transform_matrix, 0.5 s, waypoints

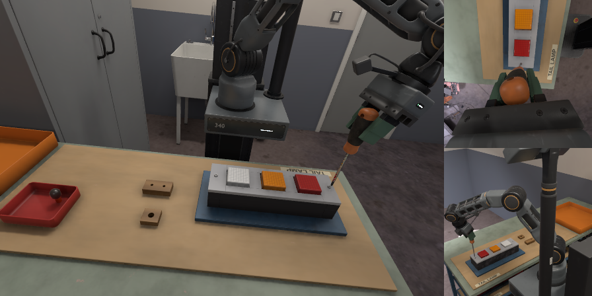R 468 254 247, 9 -38 -92, -98 -22 0, 32. Base. Camera 880 -28 461, -81 0 -58, -7 99 8
matrix: 0.204 -0.975 0.086 0.468 -0.897 -0.221 -0.383 0.254 0.392 0.000 -0.920 0.247; gripper: 0.032
base: 0.000 0.000 0.000

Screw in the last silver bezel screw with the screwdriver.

matrix: 0.900 -0.225 0.374 0.460 -0.203 -0.974 -0.097 0.249 0.386 0.011 -0.922 0.247; gripper: 0.000
